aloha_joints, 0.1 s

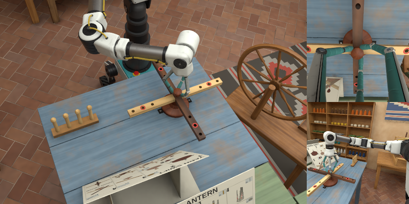R joints 87 32 -73 78 -99 101 166, 612 -115 112, -1 0 -100, 53 85 0, 29, tips 0 -21 198, 18 2 198, -13 19 198. Torso joints 274. Base. Camera 1230 -629 1187, -47 30 -83, 47 88 5
[1.526, 0.555, -1.281, 1.354, -1.737, 1.760, 2.900, 0.17, 0.000, -0.021, 0.198, 0.018, 0.002, 0.198, -0.013, 0.019, 0.198, 0.274, 0.000, 0.000, 0.000]

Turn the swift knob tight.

[1.527, 0.556, -1.278, 1.353, -1.739, 1.755, 2.915, 0.08, 0.001, -0.003, 0.192, -0.009, 0.004, 0.189, 0.005, -0.012, 0.186, 0.274, 0.000, 0.000, 0.000]
